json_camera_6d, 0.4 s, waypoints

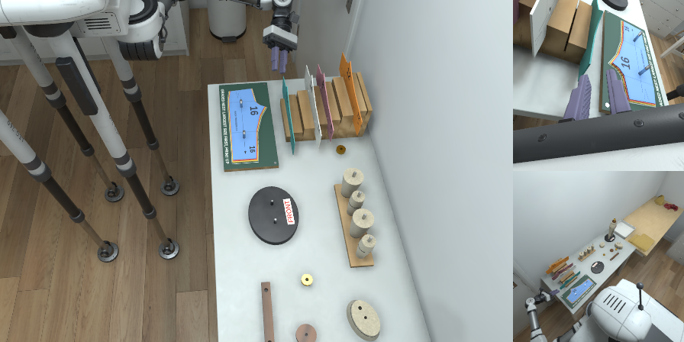R 71 -328 1295, -6 99 -13, -77 -13 -62, 22. Base. Camera 1010, 1 -52 -85
{"arm": {"position": [0.071, -0.328, 1.295], "rotation": [0.630, -0.060, -0.774, -0.774, -0.126, -0.621], "gripper": 0.022}, "base": [0.000, 0.000, 0.000]}

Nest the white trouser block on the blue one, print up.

{"arm": {"position": [0.128, -0.345, 1.282], "rotation": [0.235, -0.221, -0.946, -0.970, 0.006, -0.243], "gripper": 0.022}, "base": [-0.001, -0.001, 0.000]}
